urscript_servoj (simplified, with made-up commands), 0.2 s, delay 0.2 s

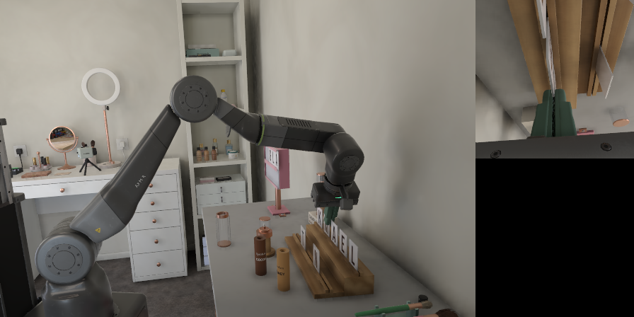R joints -20 50 51 27 77 -88, 655 263 104, -10 44 -89, -98 -21 0, 1. Torso joints 312. Base. Camera 552 -657 457, -15 97 -19, 99 14 -5
servoj([-0.3506, 0.8651, 0.8908, 0.4776, 1.3434, -1.5344])
rq_move(253)
set_torso([0.312])
set_base([0.000, 0.000, 0.0000])

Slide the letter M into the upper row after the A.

servoj([-0.3532, 0.8281, 0.8348, 0.4695, 1.4248, -1.4890])
rq_move(255)
